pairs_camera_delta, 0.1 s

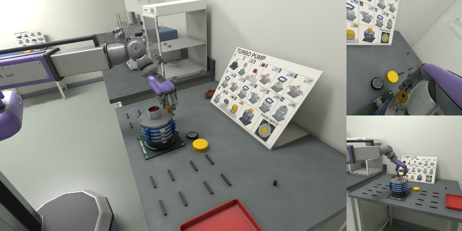R -18 -35 726, 9 84 54, 74 31 -60, 26, tips 15 27 121, 24 67 123, 7 68 122, -8 31 75, -17 31 66. Base. Camera 516, -11 -84 -54

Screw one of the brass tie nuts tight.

position x=+0 y=+0 z=-2 rotation rx=-2.9 ry=-23.5 rz=-15.9 grip=-7 thumb thumb_x=+0 thumb_y=+4 thumb_z=+1 index index_x=+0 index_y=-3 index_z=+0 middle middle_x=-1 middle_y=-3 middle_z=+1 ring ring_x=+0 ring_y=+1 ring_z=+2 little little_x=-1 little_y=+2 little_z=+5 | base forward=+0 left=+0 turn_left=+0.0
